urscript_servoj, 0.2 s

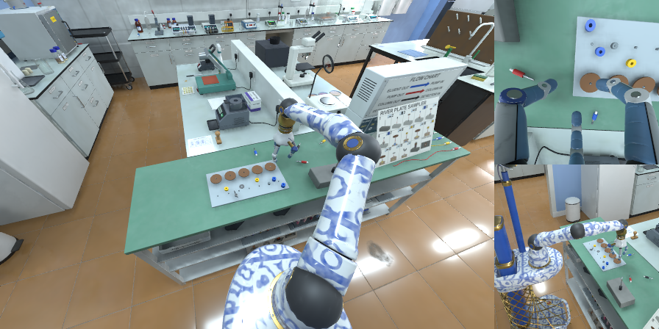R joints 39 60 62 71 -52 77 -54, 626 -83 116, 0 -1 -100, 27 96 -1, 68, tips 0 -42 146, 36 21 146, -36 21 147. Torso joints 508. Base. Camera 19 143 732, 67 -7 -74, -10 -99 0
servoj([0.6777, 1.0515, 1.0756, 1.2443, -0.9154, 1.3380, -0.9436])
rq_move(134)
set_thumb([0.000, -0.042, 0.146])
set_index([0.036, 0.021, 0.146])
set_middle([-0.036, 0.021, 0.147])
set_torso([0.508])
set_base([0.000, 0.000, 0.0000])

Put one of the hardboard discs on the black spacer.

servoj([0.6036, 1.0961, 1.0457, 1.2328, -0.9300, 1.2957, -0.9060])
set_index([0.037, 0.021, 0.146])
set_middle([-0.036, 0.020, 0.147])
set_base([0.000, 0.000, 0.0001])
